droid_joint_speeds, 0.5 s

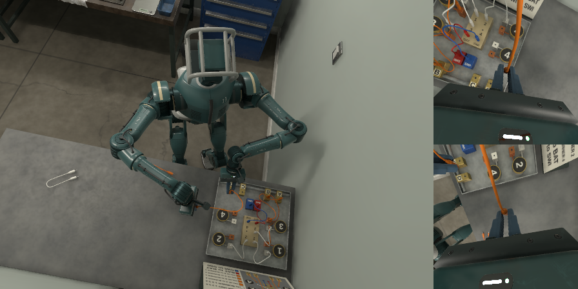R joints 112 36 -101 80 113 -81 -23, 548 -151 1063, 11 24 -96, 91 -40 0, 11. L joints 100 27 -96 111 65 -76 76, 498 33 990, 54 -12 -83, -22 -98 0, 11. Torso joints 361. Base. Camera 753 -244 2203, -37 20 -91, 22 97 12

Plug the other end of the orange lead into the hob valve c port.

[-0.12, 0.15, -0.03, 0.39, -0.28, 0.65, 0.69, 1.00, 0.00, 0.24, -0.02, 0.11, -0.01, 0.01, -0.04, 1.00, -0.001, 0.000, 0.000, 0.000]
